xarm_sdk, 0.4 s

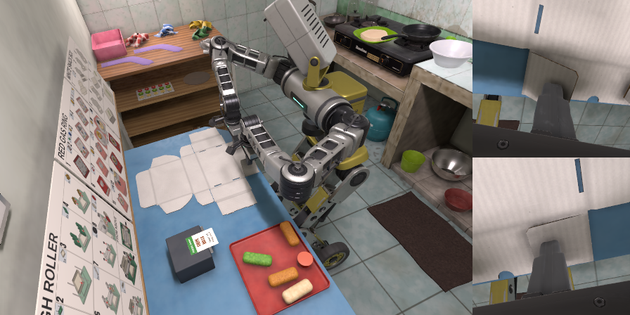R 328 -136 22, 0 -1 -100, 1 -100 1, 0. L 326 19 51, 0 -20 -98, 1 -98 20, 0. Base. Camera 598 783 832, -20 -70 -68, -93 35 -9
right.set_servo_cartesian([327.5, -135.5, 21.6, 179.6, -0.3, 0.3])
right.set_gripper_position(0)
left.set_servo_cartesian([326.4, 18.9, 50.6, 168.6, 0.2, 0.5])
left.set_gripper_position(0)
base.move(0.0, 0.0, 0.0)

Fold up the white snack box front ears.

right.set_servo_cartesian([327.5, -135.3, 16.5, 179.8, -0.1, 0.3])
left.set_servo_cartesian([326.8, 1.0, 21.4, 178.9, 0.0, 0.5])
